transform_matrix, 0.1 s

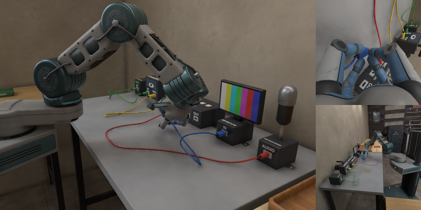R 489 -295 57, 46 63 -63, 83 -5 55, 15, tips 0 -25 157, 11 0 154, 0 10 154, -24 0 157. Base. Camera -237 -788 391, 76 57 -31, 60 -80 0
matrix: -0.311 0.834 0.455 0.489 0.776 -0.054 0.628 -0.295 0.549 0.549 -0.631 0.057; gripper: 0.015; thumb: 0.000 -0.025 0.157; index: 0.011 0.000 0.154; middle: 0.000 0.010 0.154; ring: -0.024 0.000 0.157
base: 0.000 0.000 0.000

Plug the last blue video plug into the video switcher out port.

matrix: -0.311 0.834 0.456 0.489 0.776 -0.054 0.629 -0.296 0.549 0.549 -0.630 0.056; gripper: 0.000; thumb: 0.000 -0.018 0.155; index: 0.007 0.000 0.152; middle: 0.000 0.005 0.152; ring: -0.014 0.000 0.152
